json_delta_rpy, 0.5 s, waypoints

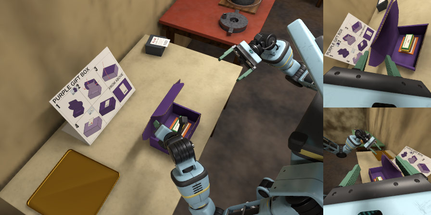R 483 -90 392, 21 96 -17, 92 -14 36, 102. L 573 246 265, 73 -42 -54, -67 -33 -66, 48. Base. Camera 231 662 1107, 38 -47 -80, -77 -63 0

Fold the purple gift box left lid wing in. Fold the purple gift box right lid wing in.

{"right": {"position": {"x": 98.0, "y": 3.6, "z": -78.5}, "rotation": {"roll": -14.7, "pitch": 10.1, "yaw": -7.4}, "grip": 0.72}, "left": {"position": {"x": 14.7, "y": 31.3, "z": -19.8}, "rotation": {"roll": -10.7, "pitch": 16.4, "yaw": 3.1}, "grip": 0.47}, "base": {"forward": 0.0, "left": 0.2, "turn_left": 0.0}}
